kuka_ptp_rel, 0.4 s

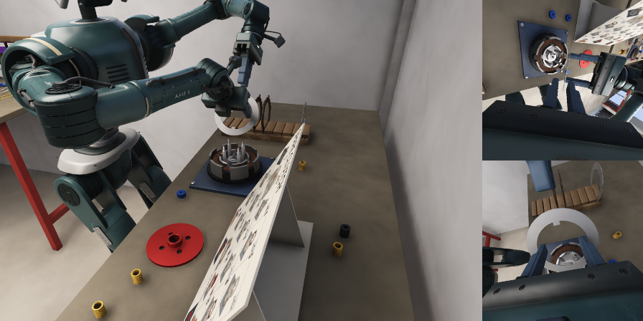R joints 94 38 -94 109 111 -45 -26, 423 23 194, 1 72 -69, 100 -1 0, 61. L joints 118 51 -109 108 134 -60 40, 423 100 259, -3 -61 -79, -10 -78 61, 17. Torso joints 417. Base. Camera 689 -748 531, -27 81 -52, 95 30 -3

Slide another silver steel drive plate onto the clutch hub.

R: PTP_REL {A1 10.31, A2 -13.37, A3 -9.80, A4 -6.48, A5 -3.33, A6 -16.35, A7 9.36}
R: GRIP(64.8)
L: PTP_REL {A1 -1.06, A2 -0.17, A3 -0.06, A4 -3.74, A5 -5.09, A6 -14.29, A7 -27.87}
SET_torso({t1 2.1})
